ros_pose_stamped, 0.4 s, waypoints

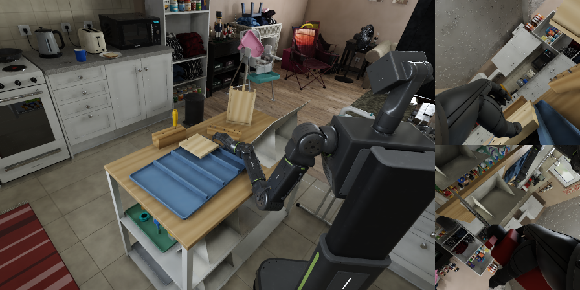R 514 -298 1086, 99 17 -1, -17 99 0, 30, tips 12 -1 106, 22 45 100, 4 38 100, -12 39 99, -24 48 90. L 477 516 885, 46 61 -64, -39 -51 -77, 44, tips 13 -11 104, 18 -67 105, 3 -68 105, -11 -68 102, -23 -70 92. Base. Camera -653 513 1646, 82 1 -57, 6 -100 7
right_pose: {position: {x: 0.5144, y: -0.2984, z: 1.0862}, orientation: {x: -0.060, y: 0.709, z: 0.060, w: 0.700}}
right_gripper: {position: 0.0302}
right_thumb: {thumb_x: 0.0122, thumb_y: -0.0013, thumb_z: 0.1057}
right_index: {index_x: 0.0219, index_y: 0.0453, index_z: 0.1000}
right_middle: {middle_x: 0.0038, middle_y: 0.0378, middle_z: 0.0997}
right_ring: {ring_x: -0.0120, ring_y: 0.0394, ring_z: 0.0986}
right_little: {little_x: -0.0242, little_y: 0.0482, little_z: 0.0896}
left_pose: {position: {x: 0.4769, y: 0.5161, z: 0.8852}, orientation: {x: -0.859, y: 0.289, z: -0.135, w: 0.400}}
left_gripper: {position: 0.0438}
left_thumb: {thumb_x: 0.0126, thumb_y: -0.0111, thumb_z: 0.1043}
left_index: {index_x: 0.0178, index_y: -0.0673, index_z: 0.1054}
left_middle: {middle_x: 0.0032, middle_y: -0.0677, middle_z: 0.1053}
left_ring: {ring_x: -0.0106, ring_y: -0.0680, ring_z: 0.1024}
left_little: {little_x: -0.0231, little_y: -0.0698, little_z: 0.0917}
base: {forward: 0.0000, left: 0.0000, turn_left: 0.000}

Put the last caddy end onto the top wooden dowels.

right_pose: {position: {x: 0.5144, y: -0.2983, z: 1.0863}, orientation: {x: -0.061, y: 0.711, z: 0.060, w: 0.698}}
right_gripper: {position: 0.0154}
right_thumb: {thumb_x: 0.0097, thumb_y: 0.0228, thumb_z: 0.1078}
right_index: {index_x: 0.0163, index_y: 0.0316, index_z: 0.0928}
right_middle: {middle_x: 0.0046, middle_y: 0.0314, middle_z: 0.0948}
right_ring: {ring_x: -0.0085, ring_y: 0.0316, ring_z: 0.0932}
right_little: {little_x: -0.0203, little_y: 0.0415, little_z: 0.0865}
left_pose: {position: {x: 0.4942, y: 0.5433, z: 0.8429}, orientation: {x: -0.859, y: 0.289, z: -0.135, w: 0.400}}
left_gripper: {position: 0.0431}
left_thumb: {thumb_x: 0.0127, thumb_y: -0.0111, thumb_z: 0.1044}
left_index: {index_x: 0.0178, index_y: -0.0671, index_z: 0.1054}
left_middle: {middle_x: 0.0032, middle_y: -0.0680, middle_z: 0.1053}
left_ring: {ring_x: -0.0106, ring_y: -0.0679, ring_z: 0.1024}
left_little: {little_x: -0.0231, little_y: -0.0693, little_z: 0.0918}
base: {forward: -0.0001, left: 0.0001, turn_left: 0.000}
